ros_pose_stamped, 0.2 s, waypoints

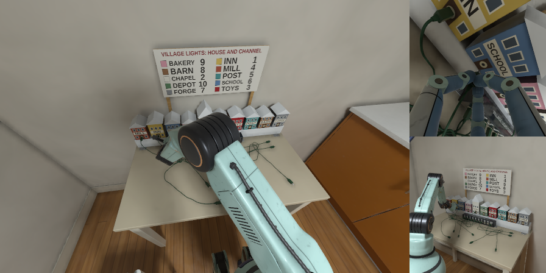R 647 302 907, 87 -2 -49, 22 -88 43, 2, tips 0 -12 146, 1 0 141, -11 7 146. Base. Camera 54 198 1503, 69 -10 -71, -14 -99 0
pose: {position: {x: 0.6475, y: 0.3017, z: 0.9071}, orientation: {x: 0.837, y: 0.210, z: 0.487, w: 0.135}}
gripper: {position: 0.0018}
thumb: {thumb_x: 0.0000, thumb_y: -0.0122, thumb_z: 0.1456}
index: {index_x: 0.0013, index_y: 0.0004, index_z: 0.1406}
middle: {middle_x: -0.0111, middle_y: 0.0070, middle_z: 0.1462}
base: {forward: 0.0000, left: 0.0000, turn_left: 0.000}

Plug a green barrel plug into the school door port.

pose: {position: {x: 0.6597, y: 0.3019, z: 0.9072}, orientation: {x: 0.835, y: 0.206, z: 0.490, w: 0.139}}
gripper: {position: 0.0000}
thumb: {thumb_x: 0.0000, thumb_y: 0.0012, thumb_z: 0.1383}
index: {index_x: -0.0029, index_y: -0.0026, index_z: 0.1375}
middle: {middle_x: 0.0014, middle_y: -0.0088, middle_z: 0.1360}
